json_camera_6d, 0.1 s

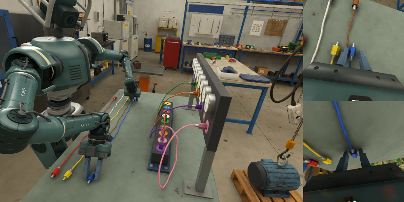R -226 279 655, -12 99 -10, 99 11 -10, 32. L -128 -12 1284, 3 50 86, 99 11 -10, 32. Base. Camera 562, 7 -90 -42
{"right": {"position": [-0.226, 0.279, 0.655], "rotation": [0.091, 0.108, 0.990, 0.988, 0.112, -0.103], "gripper": 0.032}, "left": {"position": [-0.128, -0.012, 1.284], "rotation": [0.147, -0.858, 0.492, 0.989, 0.111, -0.101], "gripper": 0.032}, "base": [0.000, 0.000, 0.000]}

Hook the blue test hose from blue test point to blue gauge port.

{"right": {"position": [-0.225, 0.280, 0.655], "rotation": [0.091, 0.107, 0.990, 0.988, 0.112, -0.103], "gripper": 0.032}, "left": {"position": [-0.128, -0.009, 1.286], "rotation": [0.148, -0.856, 0.496, 0.989, 0.111, -0.102], "gripper": 0.032}, "base": [0.000, 0.000, 0.000]}
